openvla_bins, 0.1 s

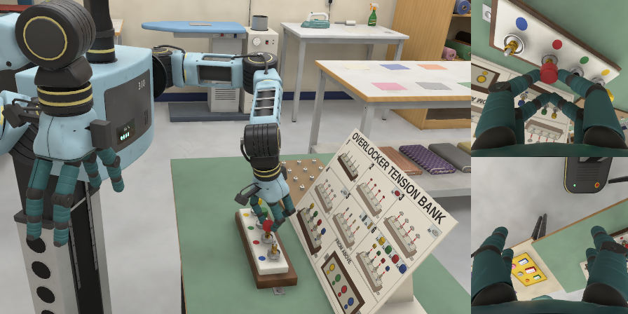R -205 62 565, -5 90 44, 28 -41 87, 112, tips 19 -66 131, 19 66 131, -19 66 131, -19 -66 131. L 90 144 995, 16 81 56, -63 -36 69, 18, tips 19 17 131, 19 -18 131, -19 -6 127, -19 6 127. Base. Camera 660, 5 -90 -44

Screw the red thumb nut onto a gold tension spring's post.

128 128 128 128 128 128 255 128 128 128 128 128 128 128 128 128 128 128 128 128 129 127 127 151 139 8 128 132 129 128 122 131 128 125 129 128 130 129 128 128 128
